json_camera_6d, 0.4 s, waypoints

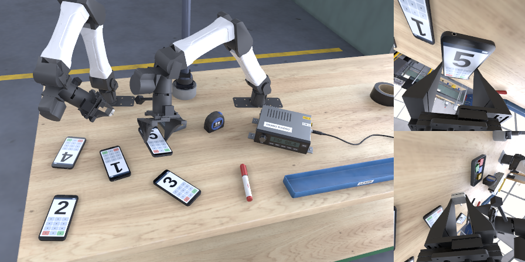R -296 -68 1066, 68 42 60, 58 -81 -8, 25. L -130 23 1001, -3 98 18, 84 -7 53, 67. Camera 765, 6 -75 -66
{"right": {"position": [-0.296, -0.068, 1.066], "rotation": [-0.451, -0.404, 0.796, 0.580, -0.811, -0.083], "gripper": 0.025}, "left": {"position": [-0.130, 0.023, 1.001], "rotation": [-0.537, -0.171, 0.826, 0.843, -0.073, 0.533], "gripper": 0.067}}

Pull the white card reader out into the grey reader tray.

{"right": {"position": [-0.359, -0.069, 1.082], "rotation": [-0.530, -0.314, 0.787, 0.637, -0.760, 0.126], "gripper": 0.015}, "left": {"position": [-0.144, 0.041, 1.044], "rotation": [-0.395, -0.192, 0.898, 0.910, -0.215, 0.355], "gripper": 0.057}}
